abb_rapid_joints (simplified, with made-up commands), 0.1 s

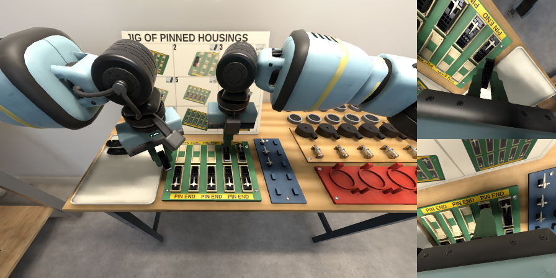R joints 135 21 -92 96 98 -91 75, 514 -54 39, 0 -1 -100, 0 -100 1, 0. L joints 134 34 -86 117 -80 95 -65, 441 112 59, 0 0 -100, -53 85 0, 18. Torso joints 262. Base. Head 0 48. Camera 237 1 355, 67 0 -74, 0 -100 0
T_ROB_R: MoveAbsJ [134.7,20.8,-91.8,96.0,98.4,-90.8,75.2], v10, fine, tool0;
T_ROB_R: g_MoveTo 0.0;
T_ROB_L: MoveAbsJ [134.0,33.7,-85.6,116.7,-79.7,94.9,-64.5], v10, fine, tool0;
T_ROB_L: g_MoveTo 17.5;
Set_torso [262.1];
Set_base [0.0,0.0,0.0];
Set_head [0.1,47.6];

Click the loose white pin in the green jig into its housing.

T_ROB_R: MoveAbsJ [136.5,25.7,-92.0,99.8,99.5,-91.1,74.1], v200, fine, tool0;
T_ROB_R: g_MoveTo 25.0;
T_ROB_L: MoveAbsJ [133.6,26.6,-85.7,109.8,-80.7,95.0,-77.3], v300, fine, tool0;
T_ROB_L: g_MoveTo 12.6;
Set_base [-0.2,0.0,0.0];
Set_head [0.0,47.6];
